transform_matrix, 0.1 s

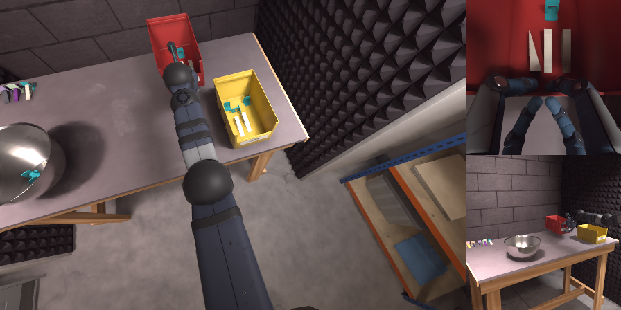R 768 18 86, 69 1 -72, -50 -71 -49, 22, tips 0 -22 144, 14 0 144, -1 16 142, -16 3 144. Base. Camera 253 -16 577, 35 -11 -93, -29 -96 0
matrix: 0.516 -0.501 0.694 0.768 -0.704 -0.710 0.011 0.018 0.487 -0.495 -0.720 0.086; gripper: 0.022; thumb: 0.000 -0.022 0.144; index: 0.014 0.000 0.144; middle: -0.001 0.016 0.142; ring: -0.016 0.003 0.144
base: 0.000 0.000 0.000

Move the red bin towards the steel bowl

matrix: 0.503 -0.487 0.714 0.770 -0.704 -0.710 0.012 0.018 0.501 -0.508 -0.700 0.108; gripper: 0.007; thumb: 0.000 -0.017 0.142; index: 0.006 0.001 0.140; middle: 0.003 0.013 0.140; ring: -0.007 -0.005 0.140
